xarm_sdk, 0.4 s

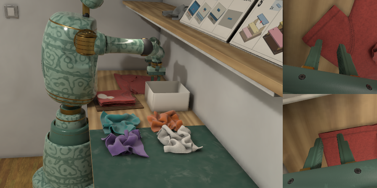R 530 65 64, -1 0 -100, -100 -2 1, 27. L 590 380 63, -1 0 -100, -100 -2 1, 30. Base. Camera 6 -1749 693, 22 91 -35, 98 -21 5
right.set_servo_cartesian([530.3, 64.8, 63.6, 179.6, -0.2, -88.8])
right.set_gripper_position(212)
left.set_servo_cartesian([590.2, 380.3, 63.2, 179.6, 0.1, -89.0])
left.set_gripper_position(229)
base.move(0.0, 0.0, 0.0)

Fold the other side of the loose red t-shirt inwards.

right.set_servo_cartesian([537.5, 78.3, 34.7, 180.2, -0.1, -89.7])
left.set_servo_cartesian([609.0, 394.2, 34.4, 179.8, 0.5, -90.2])
base.move(0.1, -0.2, 0.0)
